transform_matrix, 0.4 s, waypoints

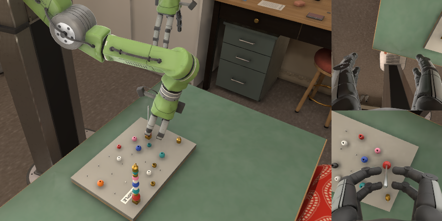R 444 -188 55, -26 -4 -97, -16 99 0, 20, tips 18 -17 130, 18 19 129, -18 17 129, -18 -17 129. L 372 112 223, 0 0 -100, 0 -100 0, 126, tips 18 74 147, 18 -74 147, -18 -74 147, -18 74 147. Base. Camera 699 -861 726, -24 73 -63, 94 34 4
right matrix: -0.954 -0.160 -0.255 0.444 -0.155 0.987 -0.041 -0.188 0.258 0.000 -0.966 0.055; gripper: 0.020; thumb: 0.018 -0.017 0.130; index: 0.018 0.019 0.129; middle: -0.018 0.017 0.129; ring: -0.018 -0.017 0.129
left matrix: 1.000 0.000 -0.002 0.372 0.000 -1.000 0.000 0.112 -0.002 0.000 -1.000 0.223; gripper: 0.126; thumb: 0.018 0.074 0.147; index: 0.018 -0.074 0.147; middle: -0.018 -0.074 0.147; ring: -0.018 0.074 0.147
base: 0.000 0.000 0.000

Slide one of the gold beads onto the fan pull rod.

right matrix: -0.955 0.293 -0.047 0.490 0.293 0.956 0.005 -0.243 0.046 -0.009 -0.999 0.073; gripper: 0.022; thumb: 0.018 -0.019 0.130; index: 0.018 0.019 0.130; middle: -0.018 0.018 0.130; ring: -0.018 -0.018 0.130
left matrix: 1.000 0.000 -0.001 0.372 0.000 -1.000 0.000 0.112 -0.001 0.000 -1.000 0.223
